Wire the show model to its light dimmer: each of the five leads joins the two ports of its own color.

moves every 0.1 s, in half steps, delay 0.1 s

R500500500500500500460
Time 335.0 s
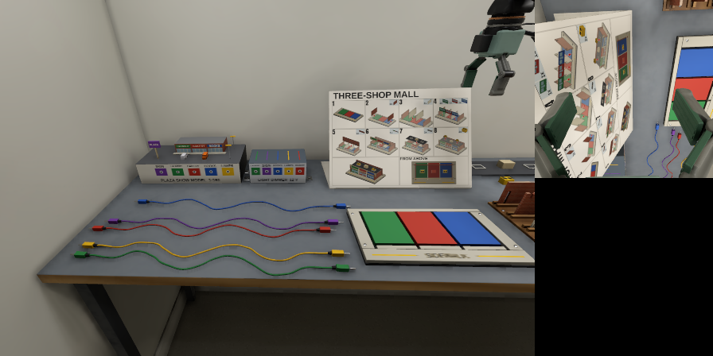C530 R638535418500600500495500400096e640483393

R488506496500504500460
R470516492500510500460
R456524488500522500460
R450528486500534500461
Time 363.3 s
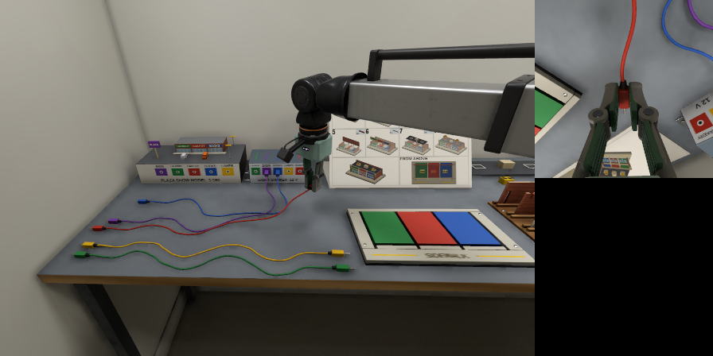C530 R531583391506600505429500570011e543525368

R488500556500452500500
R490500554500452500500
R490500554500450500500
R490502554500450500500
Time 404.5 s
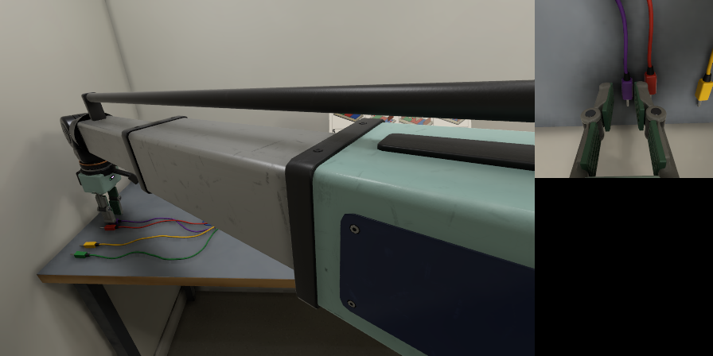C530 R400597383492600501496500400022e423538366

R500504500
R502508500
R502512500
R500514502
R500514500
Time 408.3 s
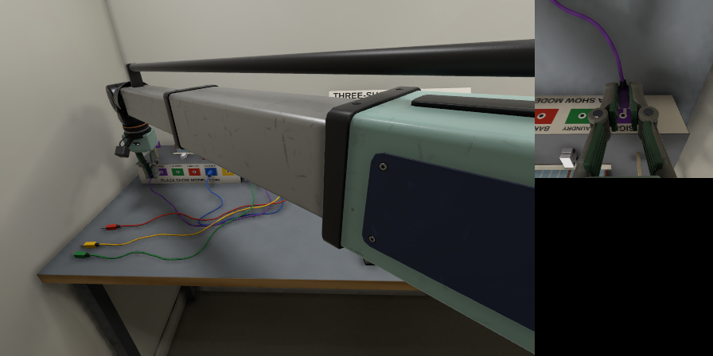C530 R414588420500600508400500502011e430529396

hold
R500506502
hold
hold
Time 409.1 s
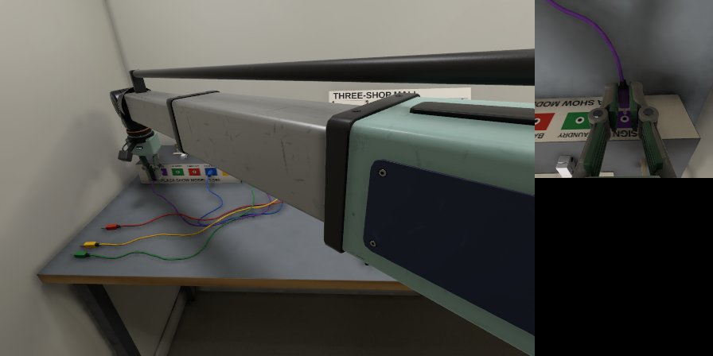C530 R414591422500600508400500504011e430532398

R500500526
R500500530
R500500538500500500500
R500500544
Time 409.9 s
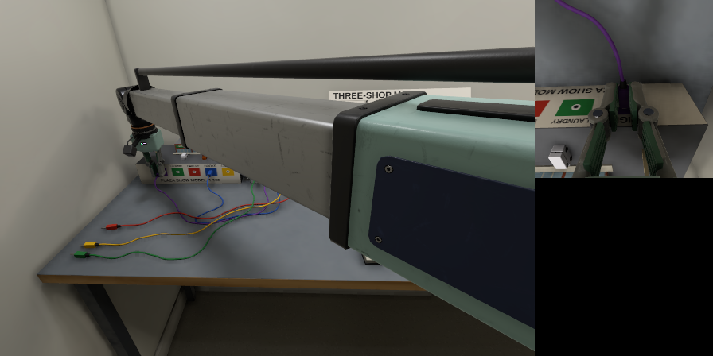C530 R414591427501600506400501504011e430532406

R498500492
hold
hold
R500500496500500500511
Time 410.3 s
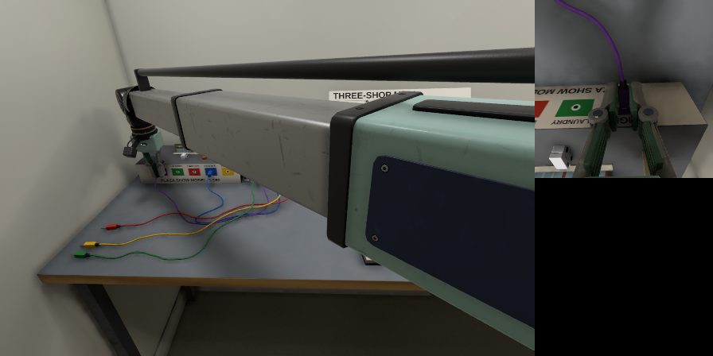C530 R414591427500600508400500504011e430532404

hold
hold
hold
R500496498
R500478490500496500500
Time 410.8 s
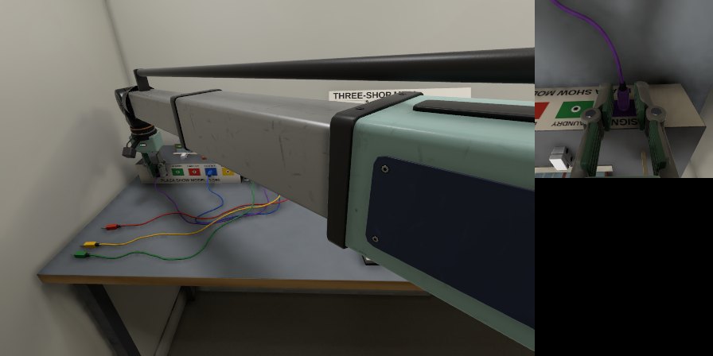C530 R414591427500600508400500504022e430532403

R498460478500492500500
R496452466500478500500
R492458458500466500500
R490470454500456500500
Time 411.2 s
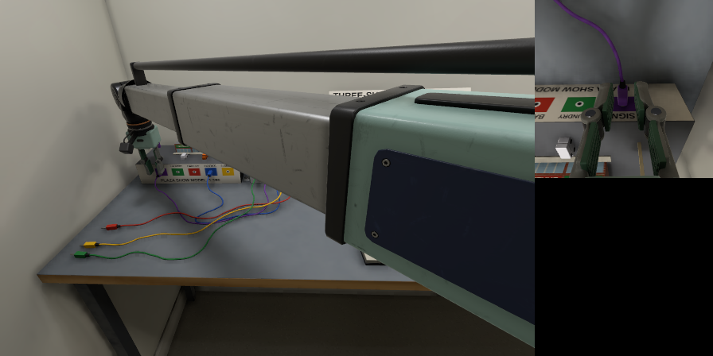C530 R414586424500600508400500500022e430528400

R488480450500452500500
R488488448500450500500
R486494446500450500500
R486498446500450500500
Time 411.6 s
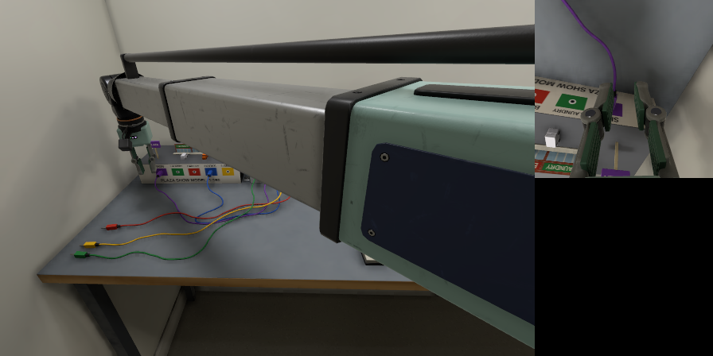C530 R412581416498600508404500473022e430524393

R486500446500450500500
R486500446500450500500
R486500444500450500500
R486500444500450500500
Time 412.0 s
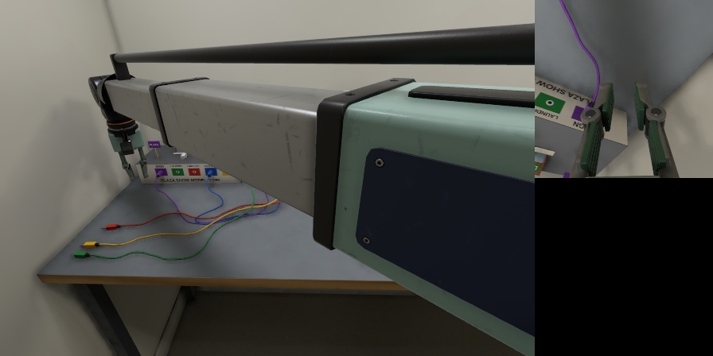C530 R409581407496600507415500447022e429523385

R486500446500450500500
R486500446500450500500
R486500446500450500500
R486500444500452500500
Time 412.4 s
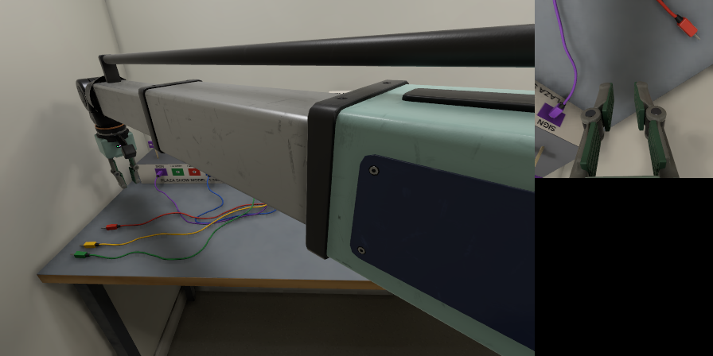C530 R407581398494600505434500425022e428523377

R488502446500452500500
R488506446500452500500
R486510446500450500500
R486516448500450500500
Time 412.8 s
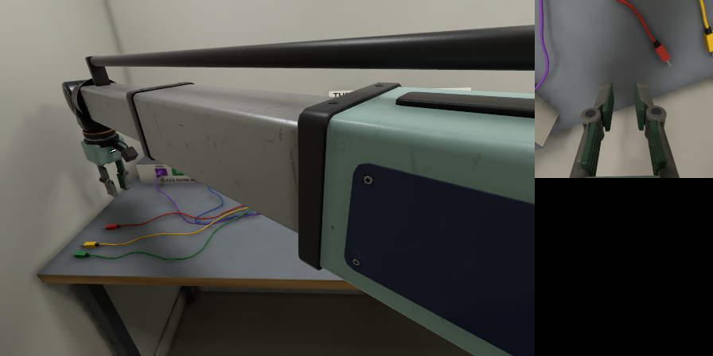C530 R405581389493600504458500409022e427524370

R488520452500450500500
R490526458500454500500
R492530464498458500500
R492534470498466500500
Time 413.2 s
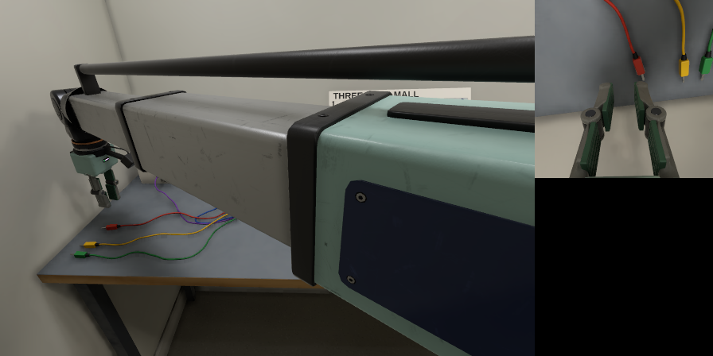C530 R403585380492600502485500401022e426526363

R494536476500476500500
R496526484500486500500
hold
hold
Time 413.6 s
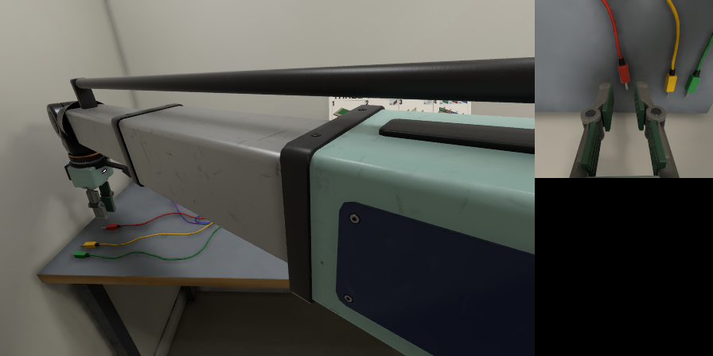C530 R401590376492600500502500400022e425531360

hold
R502510502500496500500
R504522504500490500500
R506534504500484500500
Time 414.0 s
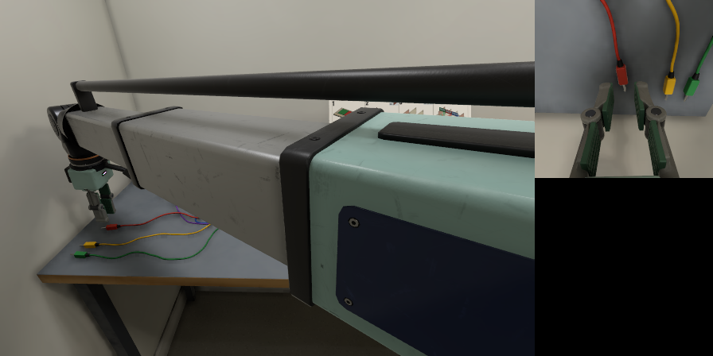C530 R401591376492600500504500400022e425532360

R506542504500482500500
R504542502500486500500
R502538502
R500526500
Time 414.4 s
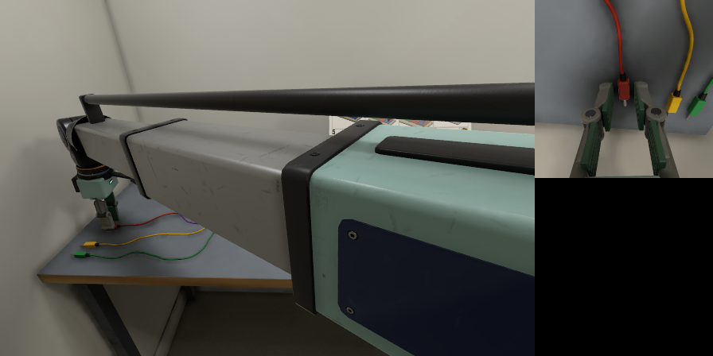C530 R402598376492600499513500401022e426538361

R500516500
hold
hold
R500500500500500500478
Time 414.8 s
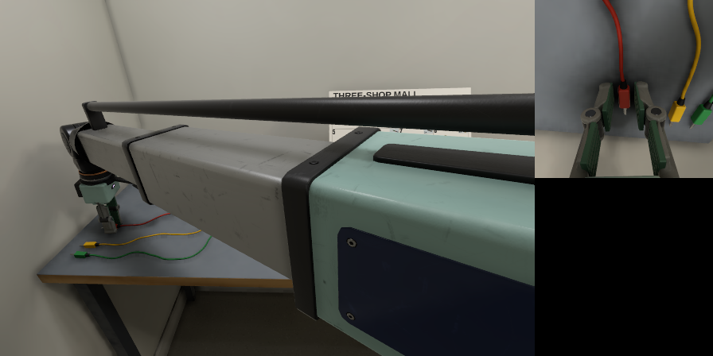C530 R402601376492600499513500401022e426541361

hold
hold
hold
hold
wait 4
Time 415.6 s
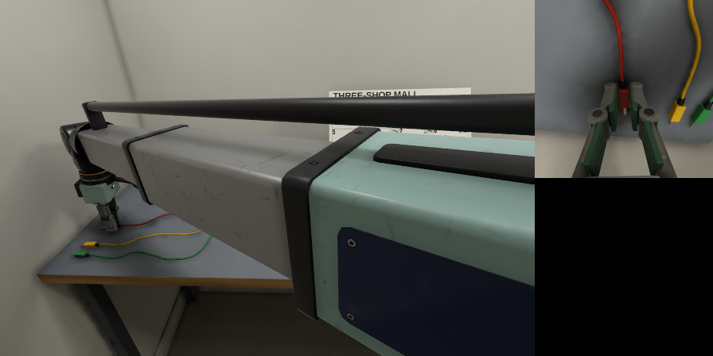C530 R402600376492600499513500401011e426541361

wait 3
R504478506500504500500
R510456512500510500500
R516440518500522500500
R518438520500536500500
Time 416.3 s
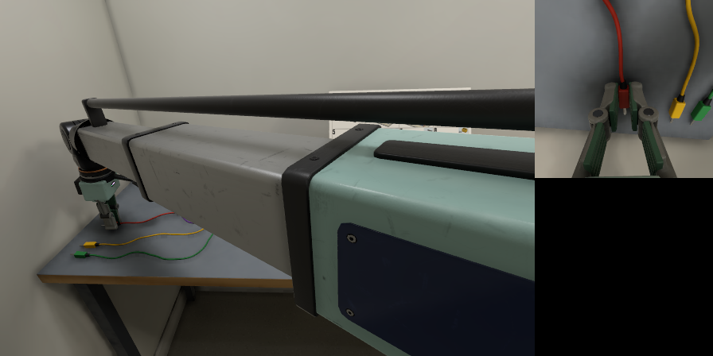C530 R403598377492600499511500401011e426538362

R520444522500544500500
R524452526500548500500
R530460532500550500500
R534468538500550500500
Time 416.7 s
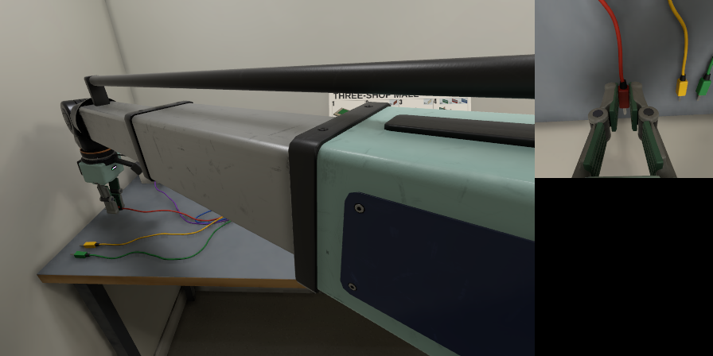C530 R406588381492600501489500401011e429530364

R538478542500550500500
R538486542500548500500
R540492544500548498500
R540496544500550498500
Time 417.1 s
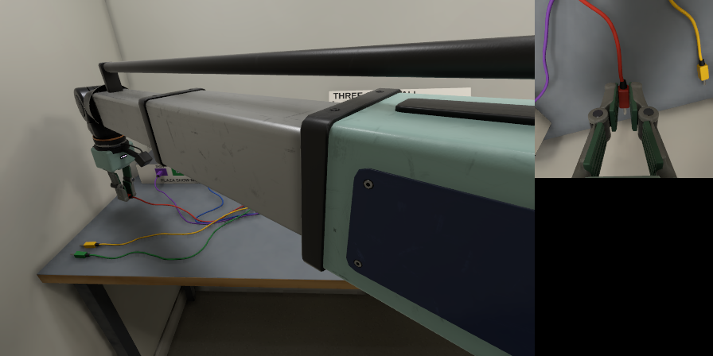C530 R412584387492600503461500408011e435526368

R540498546500550500500
R540500546500550500500
R542500546500550500500
R542500546500550500500
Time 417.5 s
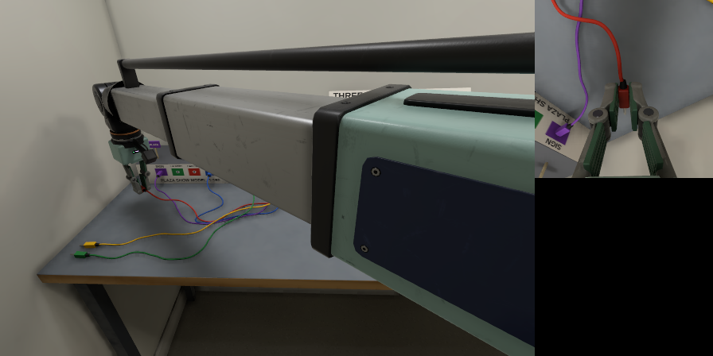C530 R419583394494600505437500423011e440525374

R542500544500548500500
R542500544500548500500
R542500544500548500500
R540500544500550500500
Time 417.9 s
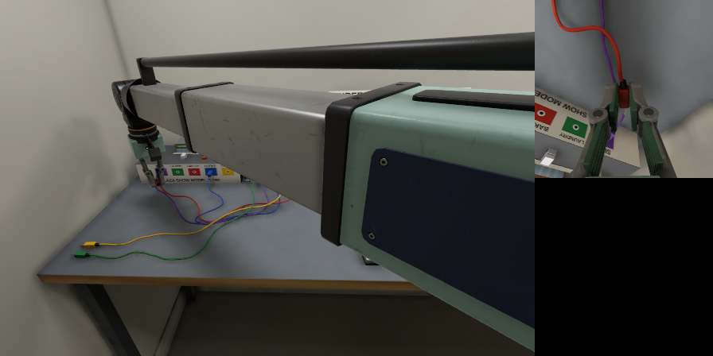C530 R426583402495600506417500444011e445525380

R542500546500550500500
R542500546500550500500
R540504544500550498500
R540508544500548498500
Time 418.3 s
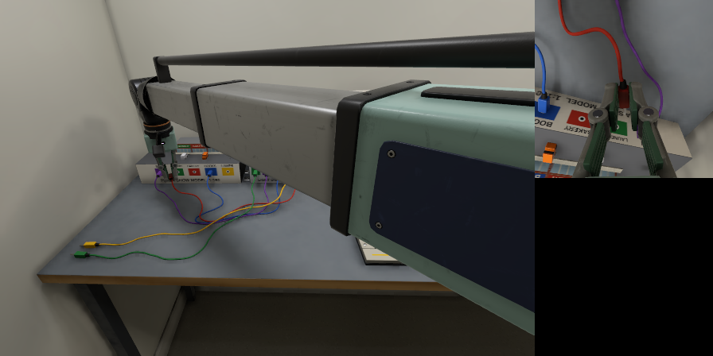C530 R433583409497600507405499470011e451525386

R536516544500546500500
R532522540502542500500
R524534534502530500500
R516540526500518500500
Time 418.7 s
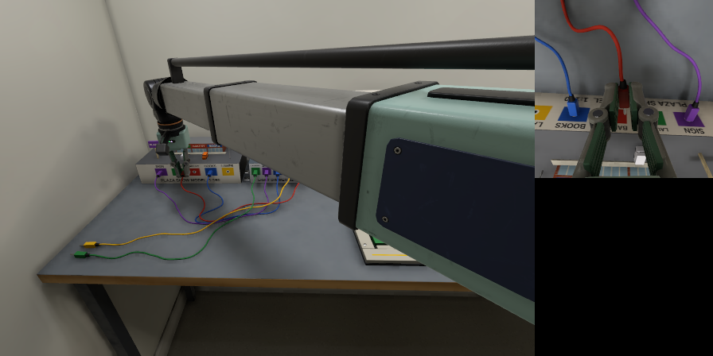C530 R439585417499600508400500496011e455527392

R506532516500508500500
R502518508
hold
hold
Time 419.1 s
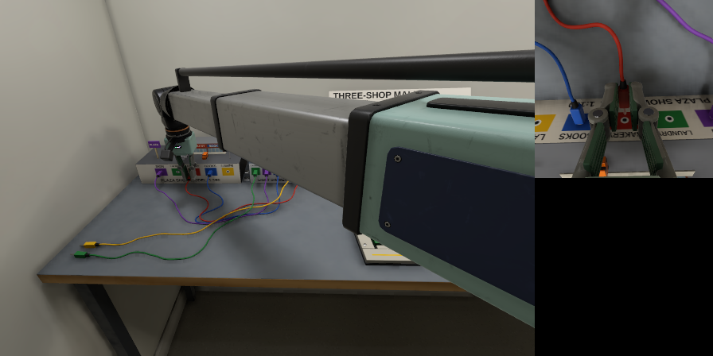C530 R441591420500600508400500505011e456532395

hold
R500498506
R502498512
R502498518
R502500522
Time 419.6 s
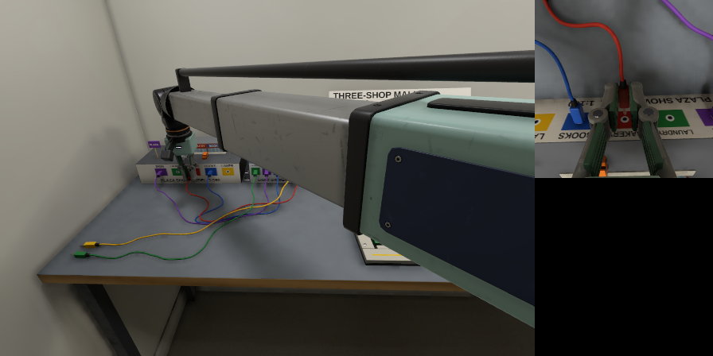C530 R441591421500600508400500505011e456532396

R500500526
R500500530
R502498536
R502500542
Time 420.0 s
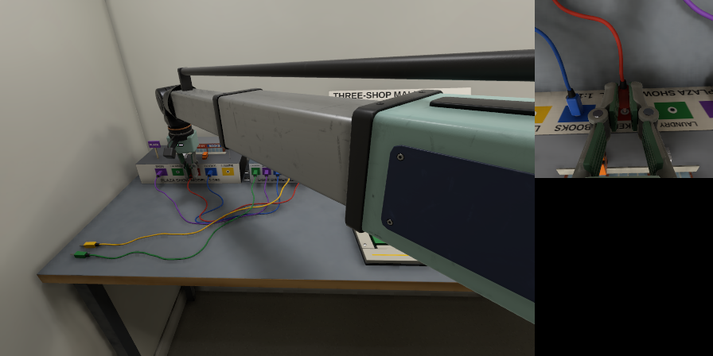C530 R442591424500600508400500505011e456532400

R500500538
R500500526
R498500510
R498500496
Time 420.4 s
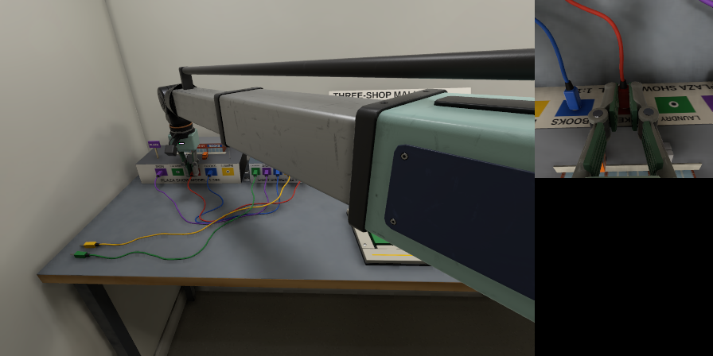C530 R442591426500600506400500505011e456532403

R498500492
hold
hold
R502498496500500500511
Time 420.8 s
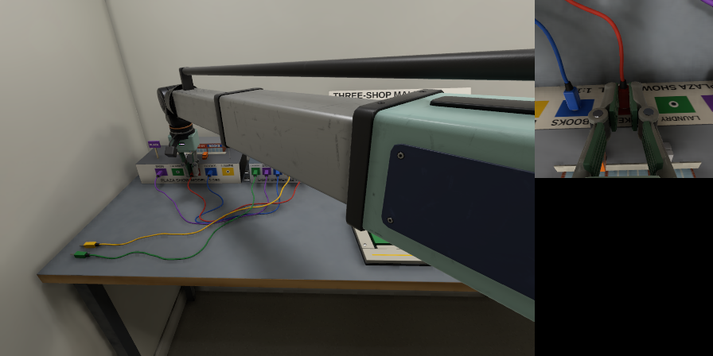C530 R442591426500600508400500505011e456532401

hold
hold
hold
R500498498
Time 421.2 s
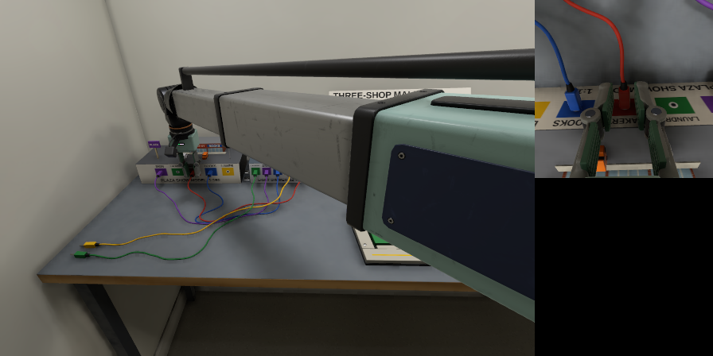C530 R442590425500600508400500504022e456532401

R498478488500498500500
R492458476500494500500
R482448458500482500500
R470454444500468498500
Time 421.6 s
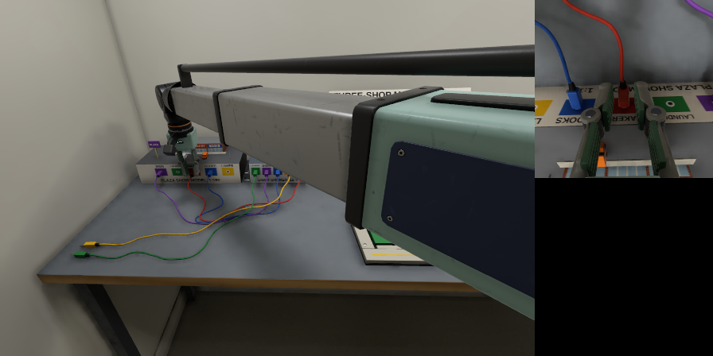C530 R441588424500600508400499503022e456529399

R462470436500458500500
R454482432500452500500
R454492432500452500500
R451498430500452500500
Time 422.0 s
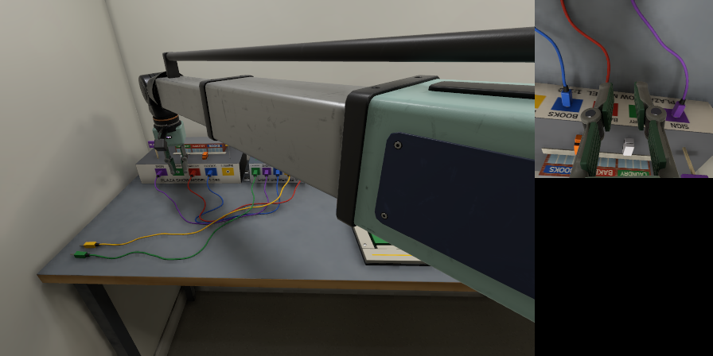C530 R436581414498600508402500483022e452524390

R451500430500452500500
R451500430500452500500
R452500432498452500500
R452500432498452500500
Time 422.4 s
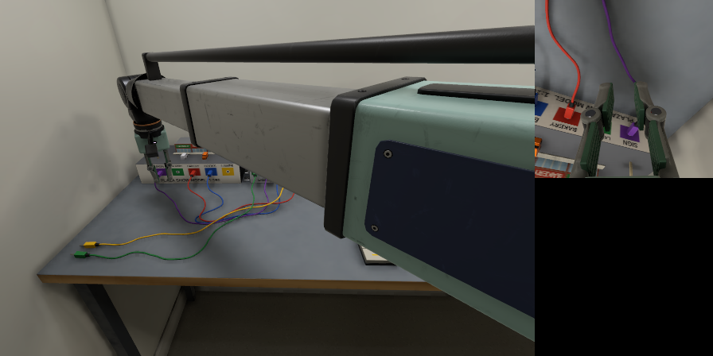C530 R428581403496600508410500456022e446523380

R452500432500452500500
R452500432500452500500
R451500430500452500500
R451500430500452500500
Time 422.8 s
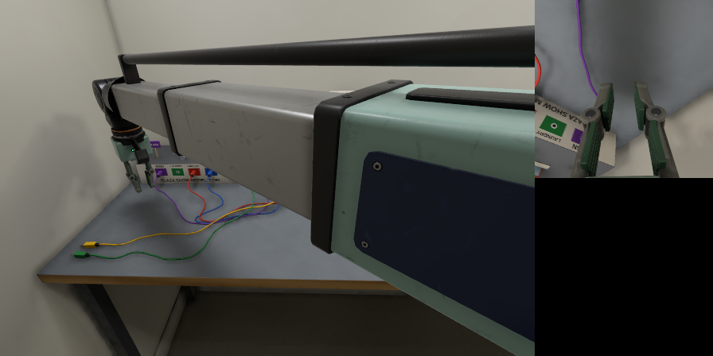C530 R419581391495600506426500433022e440523370

R451500430500452500500
R452500432500452500500
R452500432500452500500
R452502432500452500500
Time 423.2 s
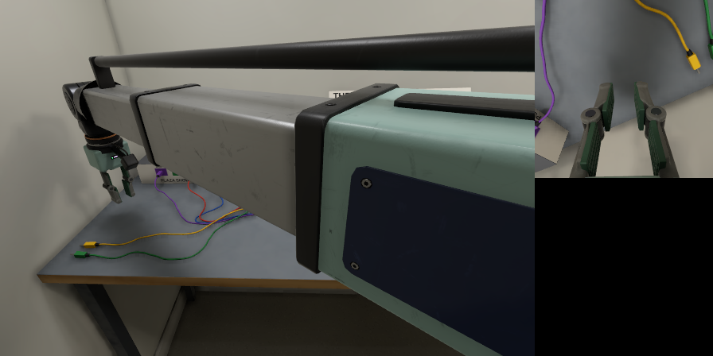C530 R411581380493600504447500415022e434523361

R452508432500452500500
R454516434498452500500
R458528440498454500500
R464536448498460500500
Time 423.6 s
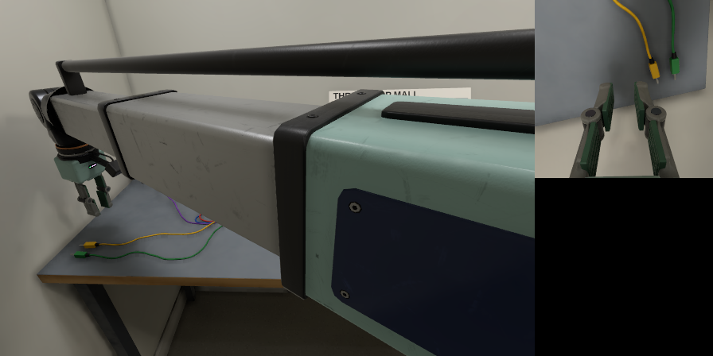C530 R403582369493600502473500404022e427524352

R472542460500470502500
R480542470500480502500
R488530482
R494516492500496500500
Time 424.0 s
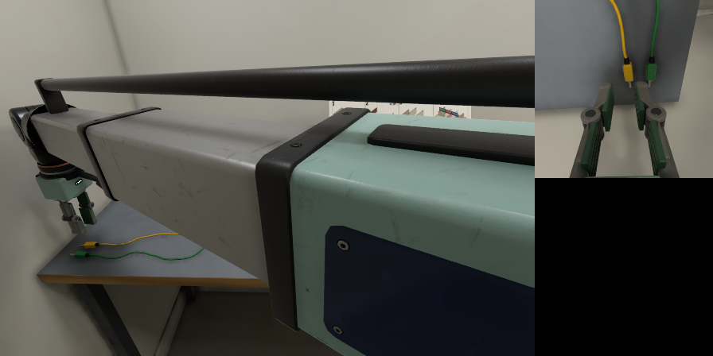C530 R398589361492600501492500400022e422530346

hold
hold
hold
R506520502500492500500
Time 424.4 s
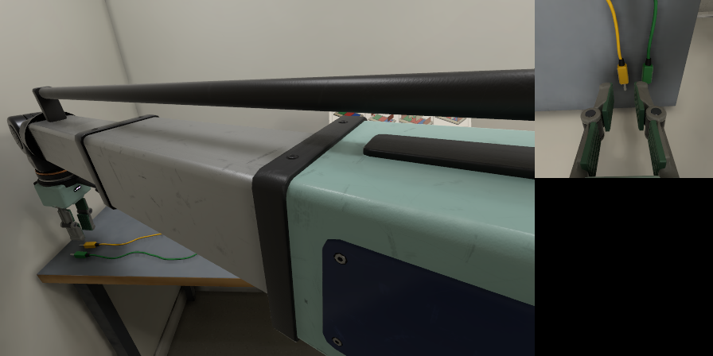C530 R397591360492600500494500400022e422532345

R508542502500486500500
R508556502500486500500
R504554500
R502536500
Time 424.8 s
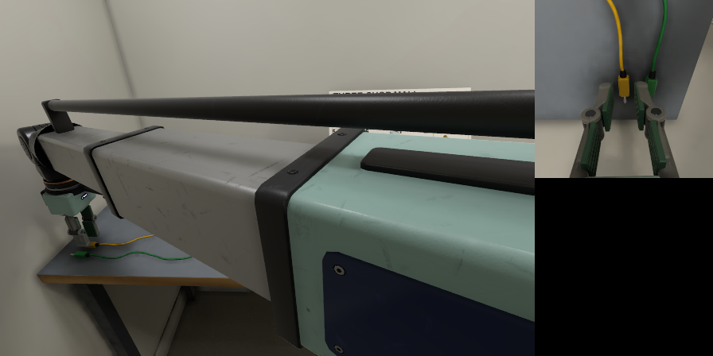C530 R398597360492600500501500400022e422536346

hold
R500508500
hold
R500502500500500500478
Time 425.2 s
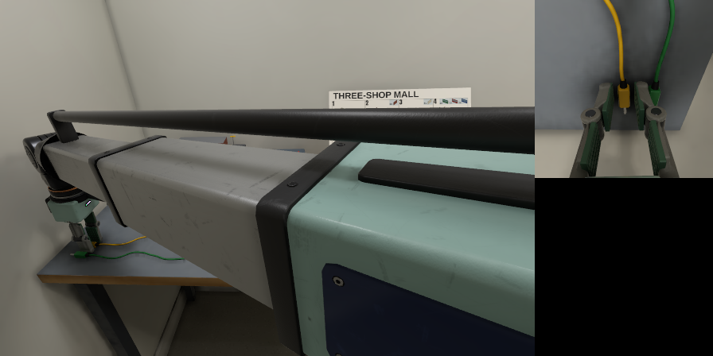C530 R398600360492600500501500400022e423540346

hold
hold
hold
hold
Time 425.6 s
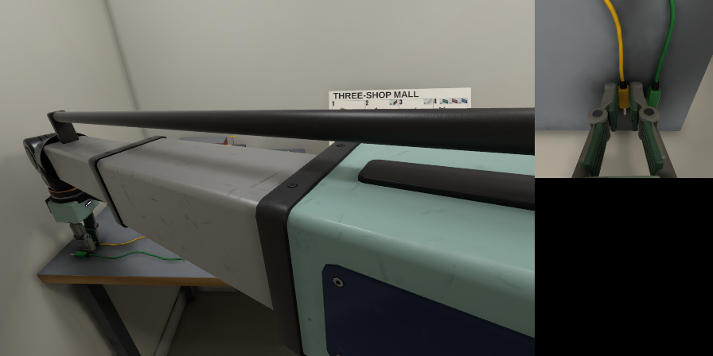C530 R398601360492600500501500400011e423541346

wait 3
R506476506500502500500
R514452512500506500500
R526428520500518500500
R534422528500530500500
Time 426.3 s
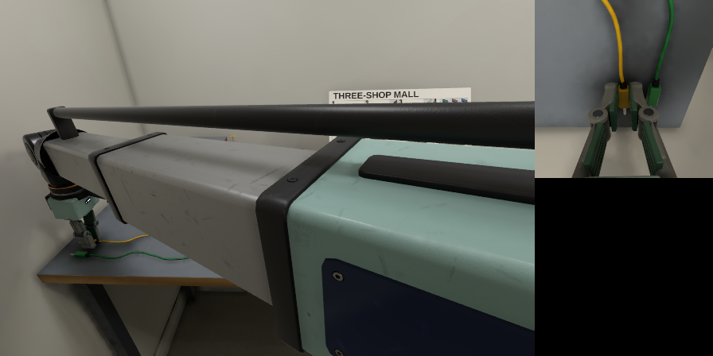C530 R399598361492600500500500400011e423538346

R544428536500540500500
R554444544500546500500
R564464552500548500500
R570480557500548500500
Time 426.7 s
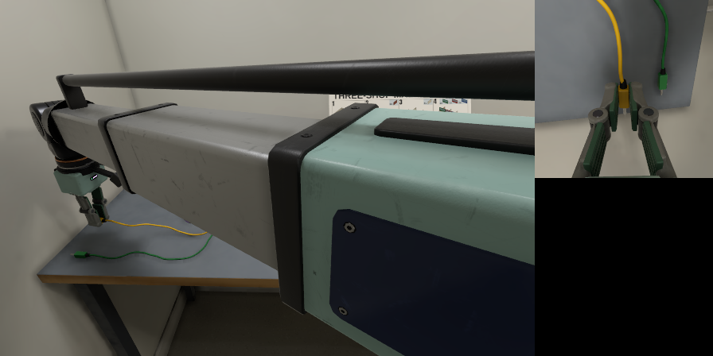C530 R405586366492600502480500402011e430527350

R570492557500546500500
R572496559500546498500
R572500557500548498500
R574500559500548498500
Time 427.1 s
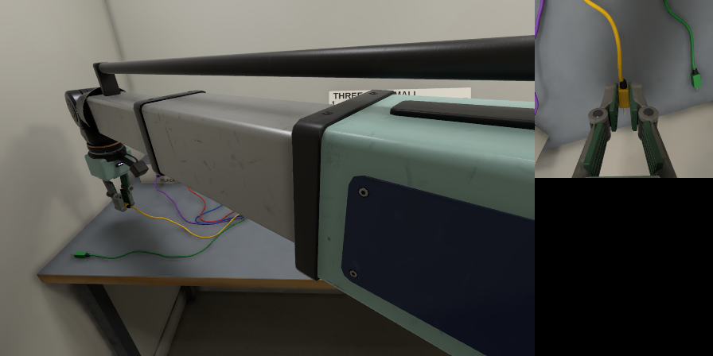C530 R417583376492600504455500411011e440525357

R572500559500548500500
R572500559500546500500
R572500559500546500500
R574500557500548500500
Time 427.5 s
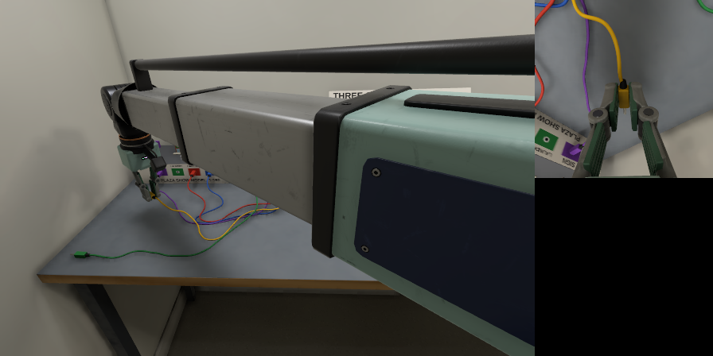C530 R430583386494600505432500427011e450525365

R574500559500548500500
R572500557500548500500
R572500559500548498500
R572500557500546498500
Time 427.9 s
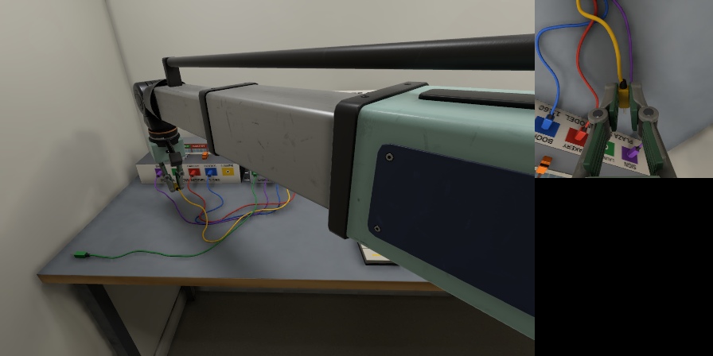C530 R442583396495600506414499448011e460525373

R574500559502546498500
R574500559502546500500
R572502559502548500500
R572506559500548500500
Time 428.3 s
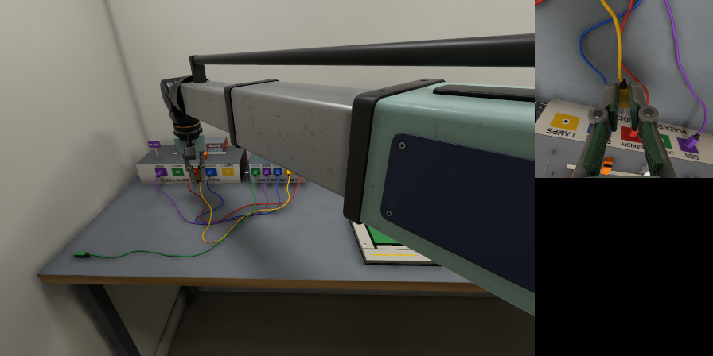C530 R454583405498600508404500473011e470525381

R566516558500544500500
R560526554500536500500
R542536544500524500500
R526540530
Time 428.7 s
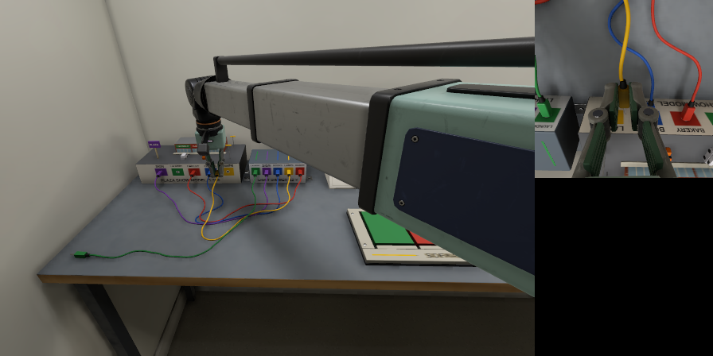C530 R466585415500600508400500499011e479527389

R510532516
hold
hold
hold
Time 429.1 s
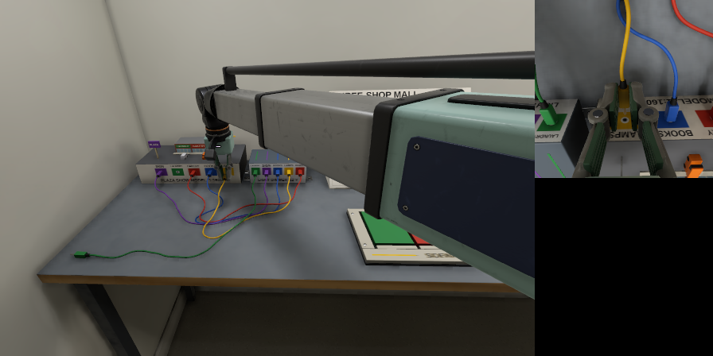C530 R469591419500600508400500504011e481532393

hold
R500500508
R500500514
R500500520
R500500522
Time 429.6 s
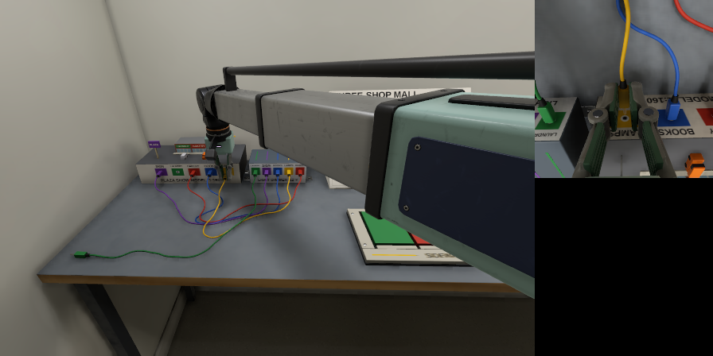C530 R469591420500600508400500504011e481532394

R502500526
R502500530
R500500538
R500500544
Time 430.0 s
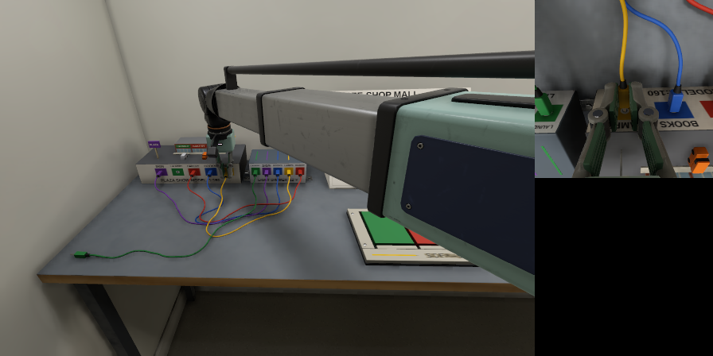C530 R469591424500600507400500504011e481532398

R500500540
R500500530
R498500512
R498500496
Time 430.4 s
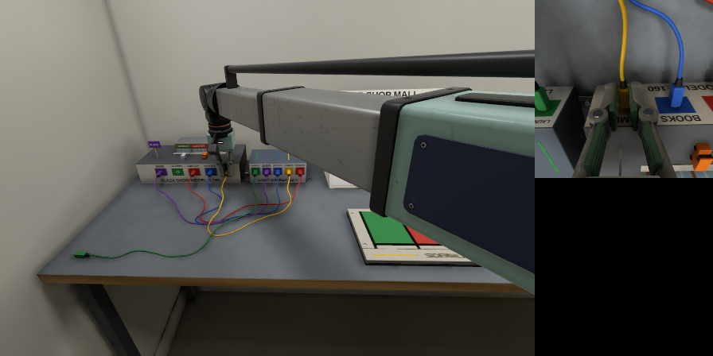C530 R469591425501600505400500504011e481532401

R498500494
hold
hold
R502500496500502500511
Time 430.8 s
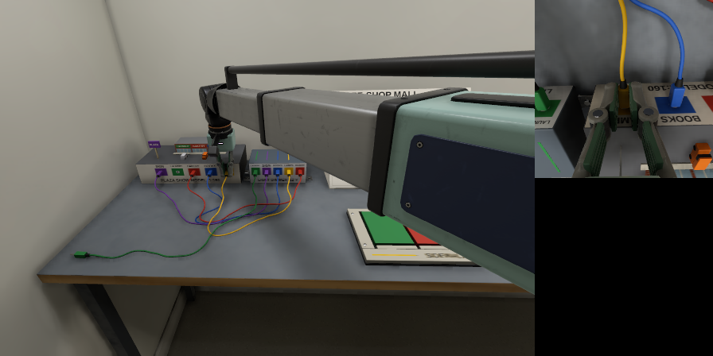C530 R469591425500600508400500504011e482532399

hold
hold
hold
R498496498
R494476490500498500500
